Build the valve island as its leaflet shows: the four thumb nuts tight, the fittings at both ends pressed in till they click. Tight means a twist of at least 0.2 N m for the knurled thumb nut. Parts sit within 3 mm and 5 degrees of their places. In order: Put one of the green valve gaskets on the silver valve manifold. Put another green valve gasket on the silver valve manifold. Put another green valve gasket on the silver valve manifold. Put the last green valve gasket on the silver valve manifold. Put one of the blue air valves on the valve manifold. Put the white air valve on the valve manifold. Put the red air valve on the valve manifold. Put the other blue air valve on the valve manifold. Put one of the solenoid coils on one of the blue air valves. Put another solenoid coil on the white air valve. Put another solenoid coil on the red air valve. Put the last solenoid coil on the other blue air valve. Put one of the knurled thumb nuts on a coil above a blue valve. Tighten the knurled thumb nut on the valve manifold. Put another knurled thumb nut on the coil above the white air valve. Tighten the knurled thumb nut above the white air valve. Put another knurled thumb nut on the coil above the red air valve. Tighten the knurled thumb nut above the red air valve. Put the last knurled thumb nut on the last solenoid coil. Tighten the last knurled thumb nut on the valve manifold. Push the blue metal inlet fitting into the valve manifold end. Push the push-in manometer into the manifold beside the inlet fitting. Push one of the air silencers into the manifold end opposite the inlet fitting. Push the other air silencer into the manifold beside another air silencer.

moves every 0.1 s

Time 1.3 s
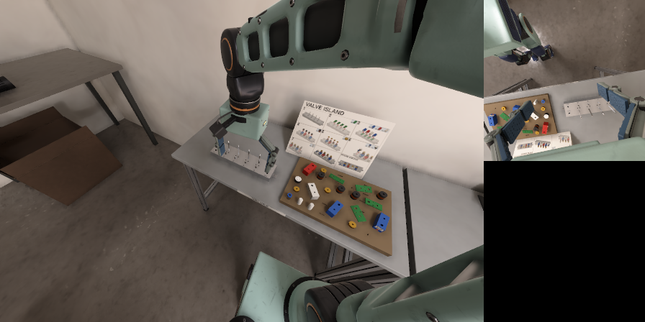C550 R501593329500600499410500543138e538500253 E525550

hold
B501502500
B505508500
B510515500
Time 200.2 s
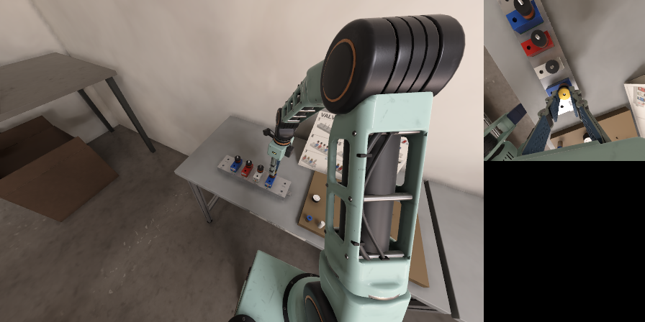C550 R537650364500600500569500573024e537519300 E524550

R500499499499541500500
R500499499499525500514
R500499499500505500509
R500499499500485500500
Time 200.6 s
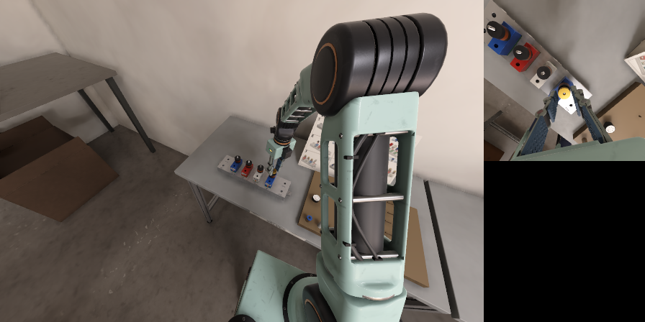C550 R537650364500600500585500553034e534519300 E524550

R500500500500465499500e513500501
R501501501500451499500
R501500501500446500500
R500500500500446500500
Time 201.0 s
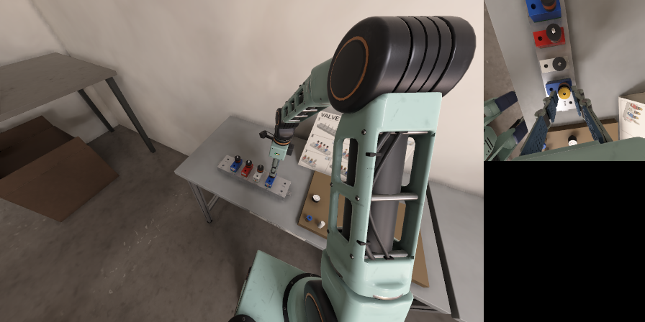C550 R537650364500600500529500596034e540519301 E524550

R500500500500445500500
R500500500500445500500
R500500500499445500500
R500500500499444500500
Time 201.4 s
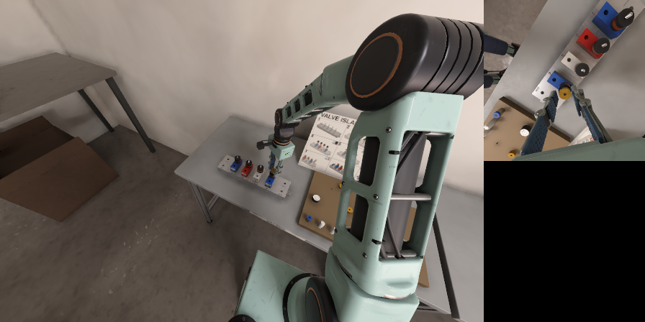C550 R537650364500600500459500591034e546519301 E524550

R500500500500444500500
R500500500500446500500e521503501
R500500500500445500500
R500500501500444500500
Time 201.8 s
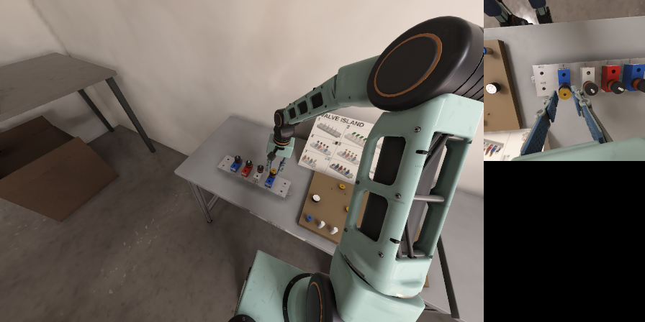C550 R537650364500600500402500520034e555521301 E524550

R500500500500446500500
R500500500500445500500
R501500500500445500500
R500501500499445500500
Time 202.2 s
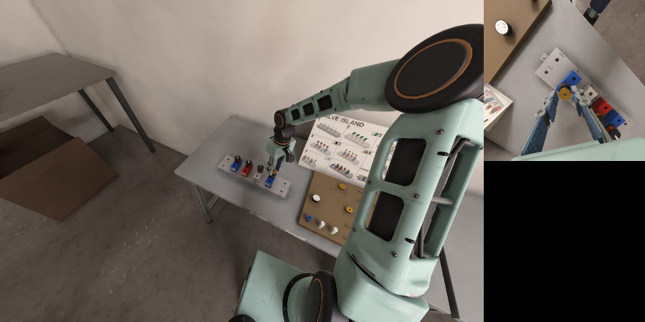C550 R537650364500600500419500441034e562523302 E524550

R500500499499444500500
R500500500500445500500e521510501
R500500500500444500500
R500500500500446500500
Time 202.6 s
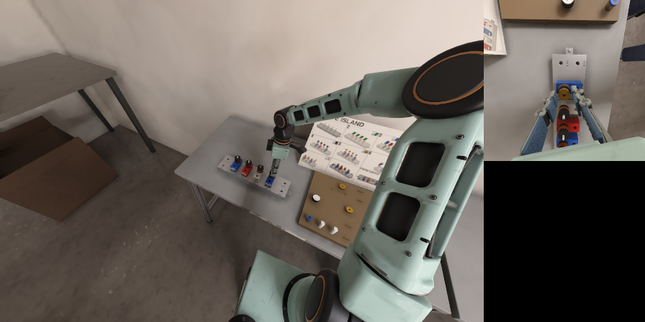C550 R537650364500600499490499401034e571527302 E524550

R500500500500445500500
R500501500500445500500
R500501500500444500500e521514502
R500500500500445500500
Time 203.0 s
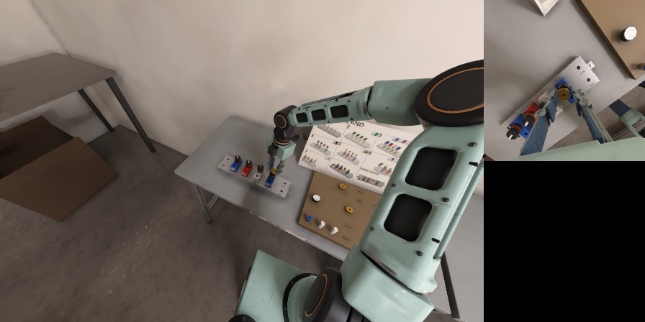C550 R537650364500600499566500425034e579532303 E524550

R500500500500445500500
R500500500500448500500
R500500500500468500500
R500500500500489500500
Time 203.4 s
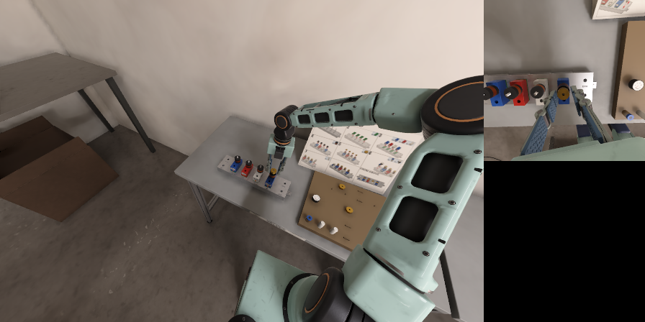C550 R537650364500600499597500475034e585537304 E524550

hold
R500500500500500500480
hold
R500500500
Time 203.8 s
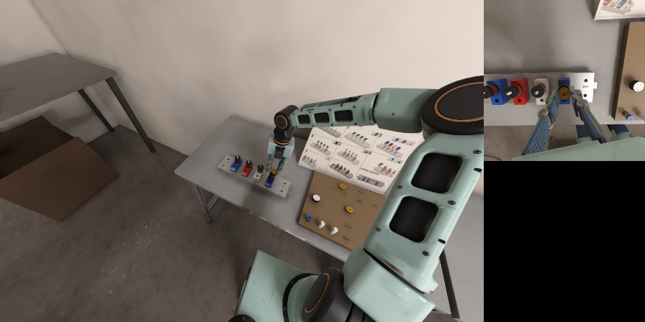C550 R537650364500600500597500476025e585537304 E524550

hold
hold
hold
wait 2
R501500500500522500500e496496499
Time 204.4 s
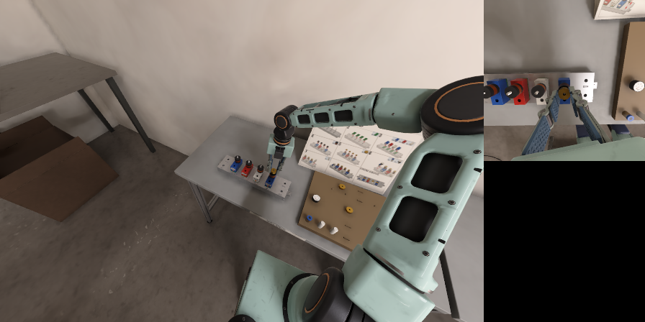C550 R537650364500600500597500476024e585537304 E524550

R501500500500544500500
R501500500500553500500
R501500500500553500500
R502500500500553500500
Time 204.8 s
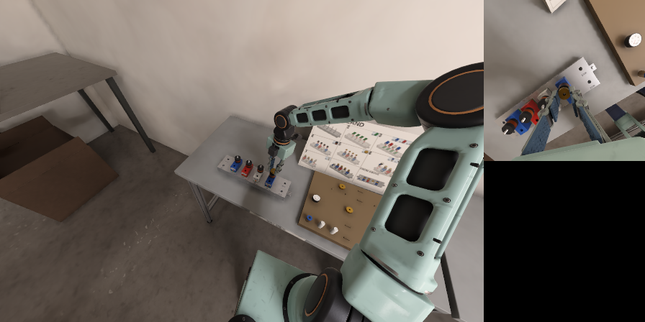C550 R537650364500600500558500419024e579532303 E524550

R502500499500553500500
R501500499500554500500e483489499
R501500499499554500500
R501500499499552500500
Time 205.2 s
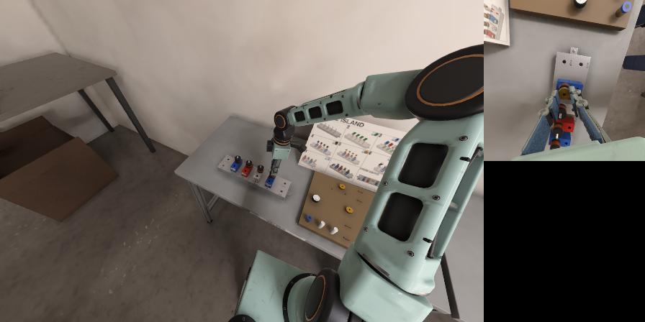C550 R537650364499600500482500402024e572527302 E524550

R501500499499552499500
R501500499499553499500
R501500499499553500500
R501500499500552500500
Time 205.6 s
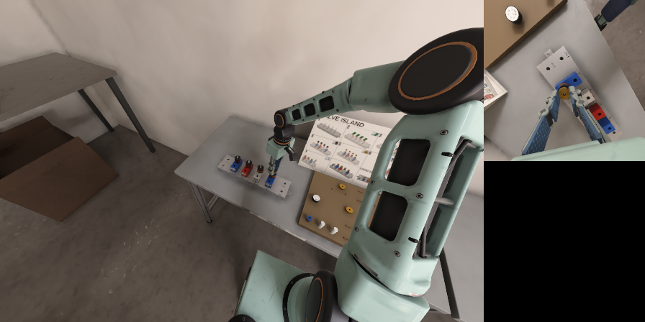C550 R537650364499600500418499442024e564523302 E524550

R501500499500553500500
R501500499499553500500e484495499
R501500499499553500500
R501500499499553500500
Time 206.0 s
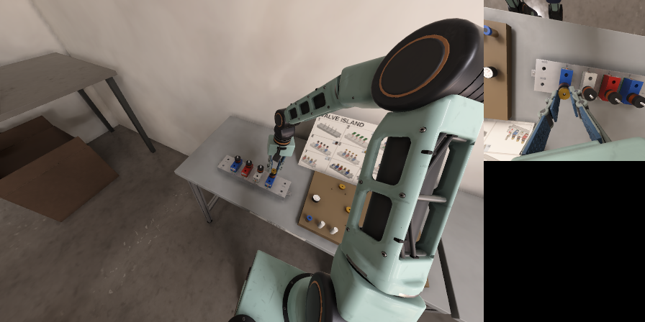C550 R537650364499600500400499508024e556521301 E524550

R501500499500554500500
R501500499500553500500
R500500499500552500500
R500500499499552500500e486498499
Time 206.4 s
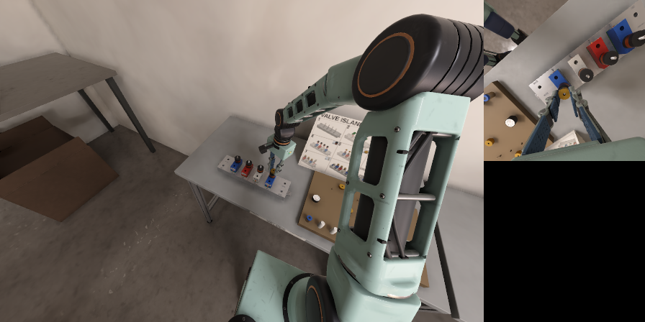C550 R537650364500600500444500583024e548519301 E524550

R500500499499552500500
R500500499500554500500
R500500499500553499500
R500500499499553500500
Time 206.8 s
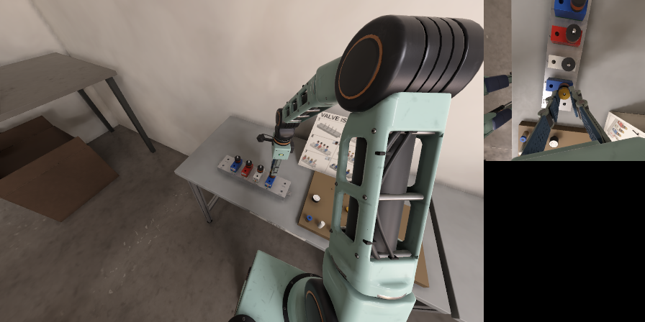C550 R537650364500600500518500598024e542519301 E524550

R500500499500549500500
R500500499500532500500
hold
hold
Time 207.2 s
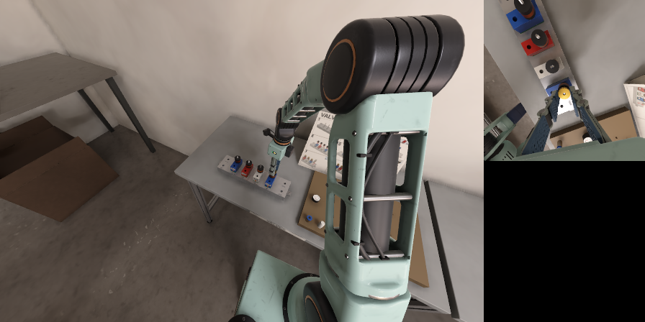C550 R537650364500600500561500580026e537519300 E524550

hold
R500500499500501500515
R500500499500501500510
hold
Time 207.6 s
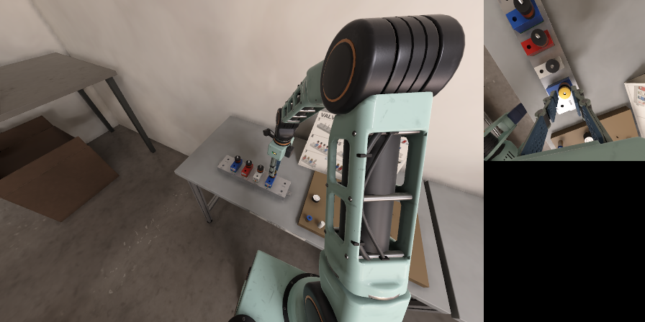C550 R537650364500600500561500579036e537519300 E524550

R500499501
hold
hold
hold
R503491498500496500500
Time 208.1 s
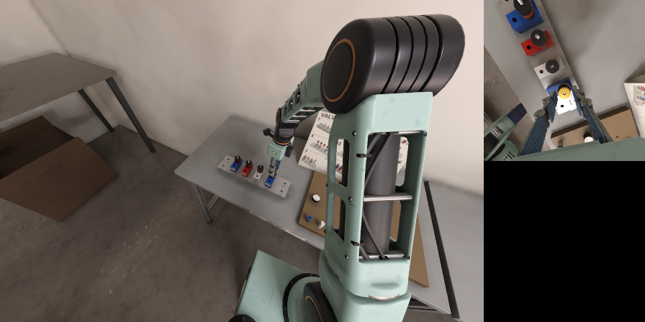C550 R537650364500600500561500579036e537519300 E524550

R509482495500490500500
R523483488500477500500
R537491482500464499500
R545497479500456499500
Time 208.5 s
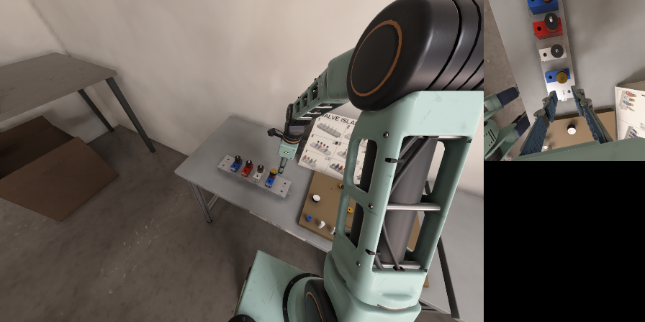C550 R544644360500600500540500592036e544514294 E524550

R546499478500453500500e533493485
R546500477499453500500e533495485
R546500477499454499500
R546500477500453499500
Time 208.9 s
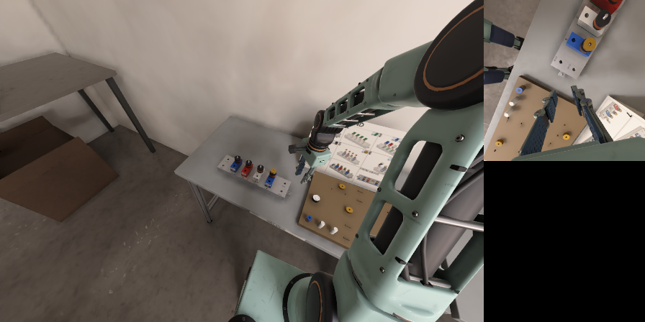C550 R566644349500600500464500593036e557512287 E524550

R546500477500453500500
R546500477499453500500
R547500477499452499500
R547501477499453499500
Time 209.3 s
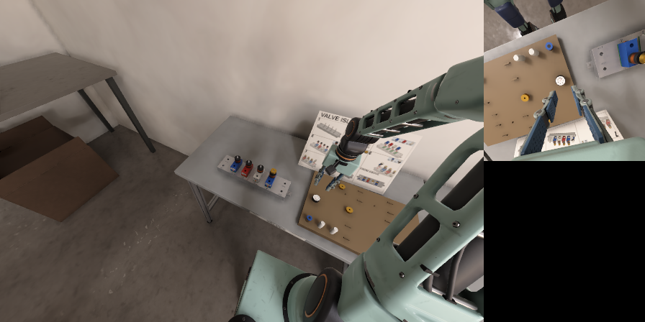C550 R587643339500600500412500547036e568511280 E524550

R548504476499454500500
R549509476499457500500
R547514476500462500500
R539519480500474499500e531513491
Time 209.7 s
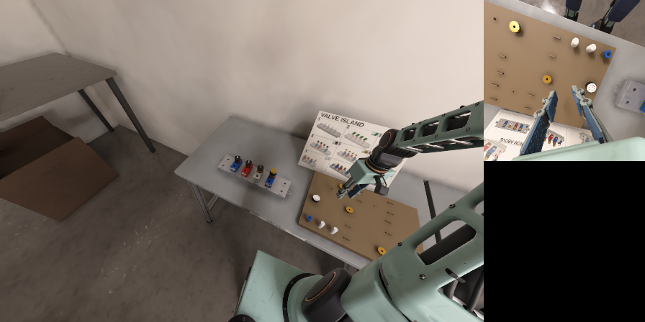C550 R605646330499600500400499492036e581514274 E524550

R531522485500485499500e527514496
R521520491500493499500
R512514494
R505507497
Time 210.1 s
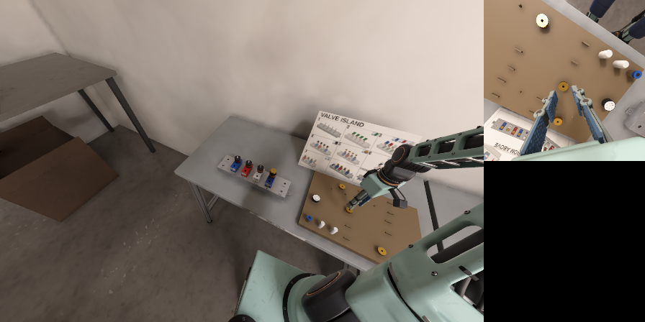C550 R617655324499600500404499472036e590519273 E524550

hold
hold
hold
hold
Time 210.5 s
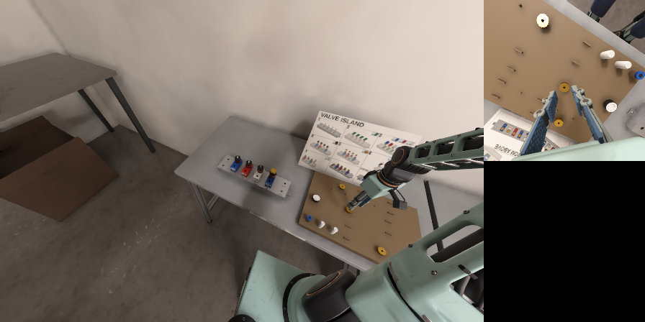C550 R617656324500600500404500472036e590519273 E524550

hold
hold
R500508500
R501516500
R501521500
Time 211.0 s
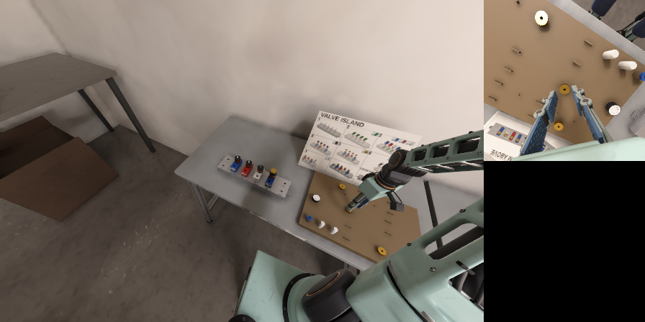C550 R618660324500600500404500472036e592521275 E524550

R500521500
R499518500
R500514500
hold
